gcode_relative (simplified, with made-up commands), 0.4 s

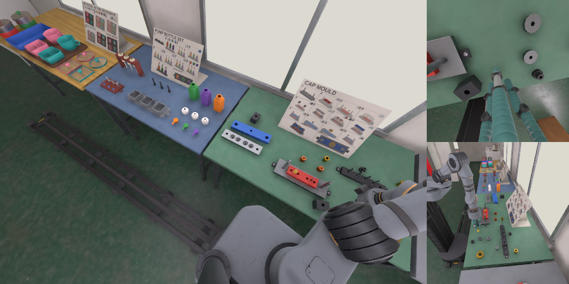R 468 -176 59, -1 0 -100, 62 -78 0, 29. Base. Head 40 60. Camera -10 211 891, 38 32 -87, 64 -77 0

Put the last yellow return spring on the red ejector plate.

G91 G1 X-0.2 Y-0.2 Z-26.5
